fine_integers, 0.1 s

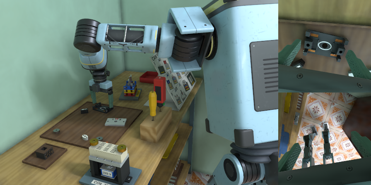R 330 -157 301, 0 0 -100, 0 -100 0, 110. L 413 545 42, 0 1 -100, -67 -74 0, 99. Base. Camera -723 545 572, 91 -15 -39, -18 -98 -4
33005,-15687,30060,-31411,-6,-71,11000,41274,54507,4160,-29251,11324,34,9895,0,0,0

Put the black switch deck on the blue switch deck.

33001,-15684,30061,-31411,-5,-70,11000,41171,54520,2973,-29248,11320,46,9895,-1,1,1
